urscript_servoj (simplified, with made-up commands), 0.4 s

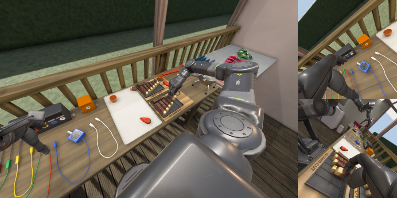R joints 78 83 -101 63 -33 87 61, 327 -524 96, 2 21 -98, 7 97 21, 14, tips 15 33 124, 23 62 125, 6 62 125, -10 43 56, -22 42 51. L joints 91 49 -82 131 57 -90 80, 417 143 235, 0 0 -100, -100 1 0, 96, tips 15 12 123, 21 -106 124, 4 -106 125, -13 -107 122, -28 -104 102. Torso joints 285. Base. Head -41 47. Camera 73 -54 612, 48 -45 -76, -65 -76 3
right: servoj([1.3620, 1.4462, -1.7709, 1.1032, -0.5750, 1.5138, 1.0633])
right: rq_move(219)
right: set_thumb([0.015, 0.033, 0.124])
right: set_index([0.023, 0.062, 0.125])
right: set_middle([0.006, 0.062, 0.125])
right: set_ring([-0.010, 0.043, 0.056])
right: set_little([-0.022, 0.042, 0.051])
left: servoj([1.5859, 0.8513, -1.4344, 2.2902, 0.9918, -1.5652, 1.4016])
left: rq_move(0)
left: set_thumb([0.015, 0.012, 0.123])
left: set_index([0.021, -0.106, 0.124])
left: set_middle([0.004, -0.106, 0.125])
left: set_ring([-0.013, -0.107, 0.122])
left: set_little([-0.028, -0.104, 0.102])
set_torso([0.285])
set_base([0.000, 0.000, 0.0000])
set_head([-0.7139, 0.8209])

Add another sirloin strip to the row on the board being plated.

right: servoj([1.3516, 1.4623, -1.7725, 1.1167, -0.5592, 1.4882, 1.0641])
right: rq_move(254)
right: set_thumb([0.016, 0.041, 0.122])
right: set_index([0.023, 0.058, 0.124])
right: set_middle([0.006, 0.057, 0.124])
right: set_little([-0.021, 0.042, 0.051])
left: servoj([1.5863, 0.8504, -1.4346, 2.2905, 0.9916, -1.5663, 1.4022])
set_base([0.000, 0.000, -0.0004])
set_head([-0.7119, 0.8208])
